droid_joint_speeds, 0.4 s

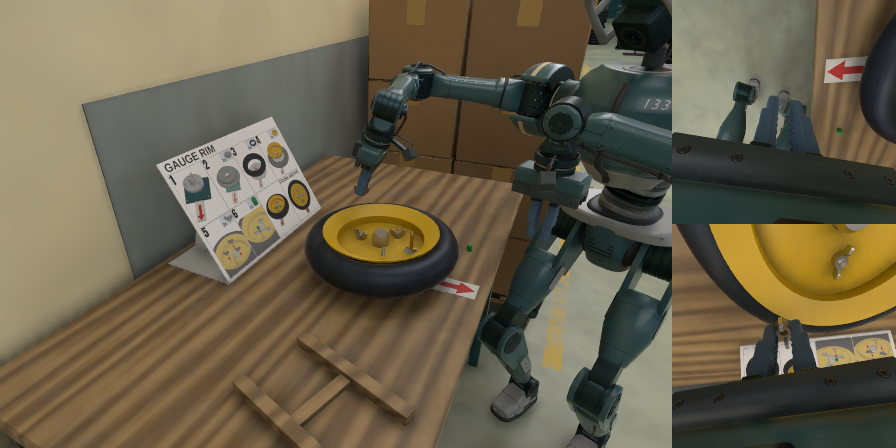R joints 101 55 -98 92 -100 91 93, 526 -361 158, 16 -24 -96, 84 55 0, 16. L joints 92 21 -80 96 -86 100 -97, 441 41 184, 0 -1 -100, 15 -99 1, 14. Torso joints 344. Base. Camera 1141 376 584, -52 -71 -48, -80 60 -2

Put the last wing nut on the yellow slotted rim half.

[-0.16, -0.54, 0.02, -0.22, -0.03, -0.19, -0.20, 1.00, 0.00, 0.00, 0.00, 0.00, 0.00, 0.00, 0.00, 0.87, -0.001, 0.000, 0.000, 0.000]
